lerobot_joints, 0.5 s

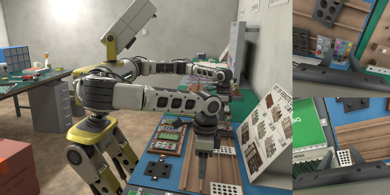R joints 110 52 -117 92 -78 80 -150, 479 -295 884, 0 0 -100, -10 99 0, 56. L joints 84 42 -85 81 85 -90 43, 521 243 852, 0 0 -100, -8 100 0, 48. Torso joints 330. Base. Camera 518 -908 1300, -32 90 -30, 94 33 -1
{"right_j1.pos": 109.9, "right_j2.pos": 51.9, "right_j3.pos": -116.5, "right_j4.pos": 91.7, "right_j5.pos": -77.8, "right_j6.pos": 79.5, "right_j7.pos": -150.1, "right_grip.pos": 51, "left_j1.pos": 84.1, "left_j2.pos": 42.2, "left_j3.pos": -85.0, "left_j4.pos": 81.0, "left_j5.pos": 85.4, "left_j6.pos": -90.1, "left_j7.pos": 43.4, "left_grip.pos": 43, "t1.pos": 329.6, "forward.pos": 0.0, "left.pos": 0.0, "turn_left.pos": 0.0}

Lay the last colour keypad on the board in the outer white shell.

{"right_j1.pos": 110.0, "right_j2.pos": 51.9, "right_j3.pos": -116.5, "right_j4.pos": 91.7, "right_j5.pos": -77.7, "right_j6.pos": 79.6, "right_j7.pos": -150.1, "right_grip.pos": 51, "left_j1.pos": 83.3, "left_j2.pos": 51.2, "left_j3.pos": -82.9, "left_j4.pos": 109.3, "left_j5.pos": 86.5, "left_j6.pos": -93.0, "left_j7.pos": 62.0, "left_grip.pos": 42, "t1.pos": 329.3, "forward.pos": 0.1, "left.pos": 0.0, "turn_left.pos": 0.0}
